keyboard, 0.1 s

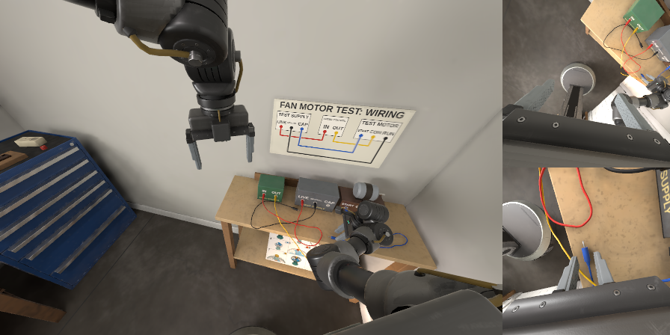R 398 732 381, -25 96 8, 28 0 96, 28. L -64 247 317, 0 100 0, 98 0 22, 110. Camera 772, 0 65 76, 100 0 0

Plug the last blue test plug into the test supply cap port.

R> f7
